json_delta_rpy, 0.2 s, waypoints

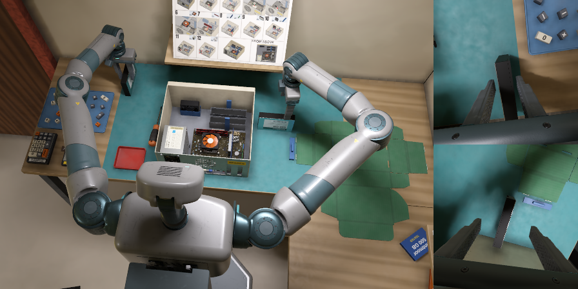R 639 -320 1041, 3 0 -100, -99 -13 -3, 96. L 795 365 938, 0 0 -100, 0 100 0, 42. Base. Camera -242 -151 2401, 45 5 -89, 10 -100 -1

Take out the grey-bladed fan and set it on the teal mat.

{"right": {"position": {"x": -13.7, "y": 66.8, "z": 13.9}, "rotation": {"roll": -1.6, "pitch": -3.7, "yaw": 17.6}}, "left": {"position": {"x": -1.2, "y": 1.0, "z": 42.9}, "rotation": {"roll": 0.0, "pitch": 0.1, "yaw": 0.0}}, "base": {"forward": 0.1, "left": 0.0, "turn_left": 0.0}}
